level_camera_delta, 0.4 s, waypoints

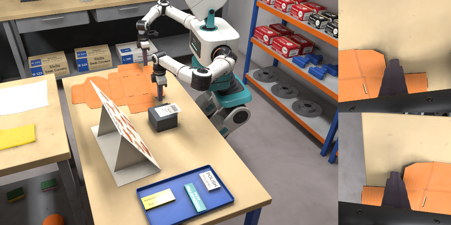R -165 971 1814, 2 100 -7, 25 -7 -96, 0. L -62 970 1421, -2 100 7, 25 7 -97, 0. Base. Camera 1790, -1 60 80, 100 1 0

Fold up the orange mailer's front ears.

R500505500500500500500 L501505500500500500501 B500500500
